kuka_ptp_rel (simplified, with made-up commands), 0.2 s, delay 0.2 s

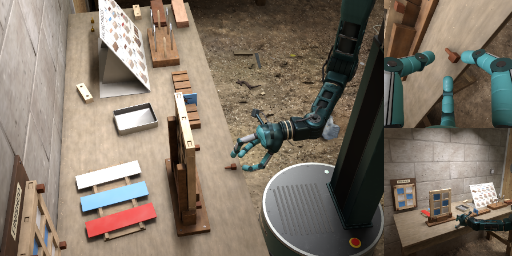R joints -54 -10 95 -91 -50 -86, 434 206 846, 74 5 -67, -67 -4 -74, 46, tips 0 -31 152, 27 16 152, -27 15 152. Torso joints 713. Base. Camera 662 1165 1926, -6 -72 -70, -100 9 -2

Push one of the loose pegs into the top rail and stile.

GRIP(46.1)
